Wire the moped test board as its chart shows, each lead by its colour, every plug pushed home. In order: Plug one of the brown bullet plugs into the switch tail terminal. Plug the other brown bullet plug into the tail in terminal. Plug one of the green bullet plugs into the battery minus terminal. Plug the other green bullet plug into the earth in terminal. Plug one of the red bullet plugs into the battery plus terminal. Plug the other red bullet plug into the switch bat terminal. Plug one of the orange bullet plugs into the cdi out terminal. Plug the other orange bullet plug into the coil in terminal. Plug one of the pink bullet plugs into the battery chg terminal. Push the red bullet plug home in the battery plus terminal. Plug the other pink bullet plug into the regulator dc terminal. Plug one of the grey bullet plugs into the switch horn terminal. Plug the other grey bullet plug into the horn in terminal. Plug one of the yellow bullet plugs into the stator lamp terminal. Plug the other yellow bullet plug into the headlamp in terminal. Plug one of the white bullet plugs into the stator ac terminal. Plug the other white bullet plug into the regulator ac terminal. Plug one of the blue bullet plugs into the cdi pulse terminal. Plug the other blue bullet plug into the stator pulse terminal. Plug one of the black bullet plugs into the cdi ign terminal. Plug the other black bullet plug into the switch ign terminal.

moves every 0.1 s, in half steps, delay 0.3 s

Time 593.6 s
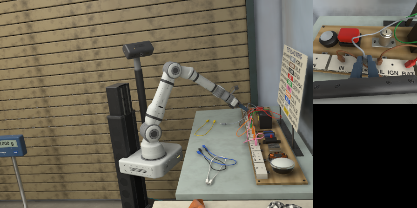C514 R630665775577564499498500400011e513577746

R504522500
R506524501
R506522501
R506528501
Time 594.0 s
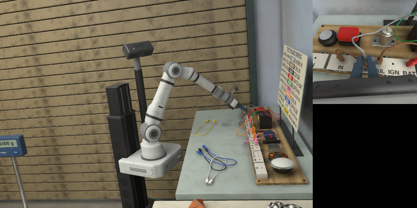C514 R630666775577564498498500400011e514577746

R508532501
R509538500
R504504502500500504500
hold
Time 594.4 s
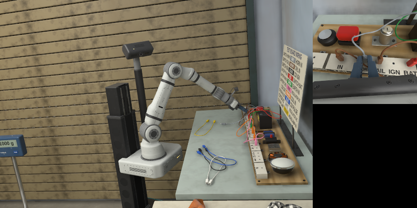C514 R630667775577563499498500400011e514577746

hold
hold
hold
hold
